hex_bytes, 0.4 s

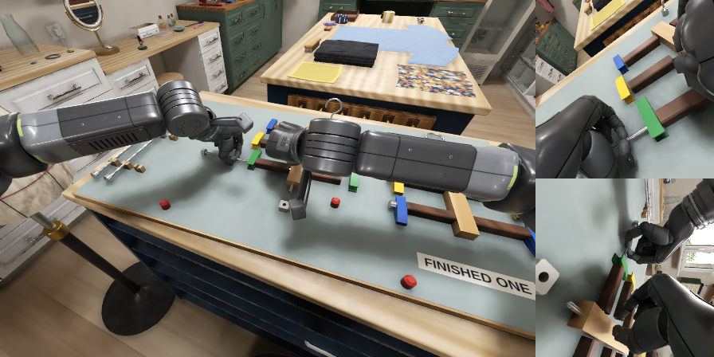R 52 337 400, 34 71 62, -88 0 48, 4, tips 15 33 124, 16 60 126, 6 44 74, -10 40 66, -21 39 60. L -92 375 431, 5 100 -2, -29 -1 -96, 0, tips 17 -39 106, 19 -52 108, 7 -45 63, -10 -43 56, -22 -42 51. Base. Camera 392, -2 72 70, 100 2 0

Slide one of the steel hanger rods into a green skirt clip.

800800800800800800F728008008008008008008008008008008008008008008008FA8038037FE80481DFF0800800800800800800800800800800800800800800800800800800
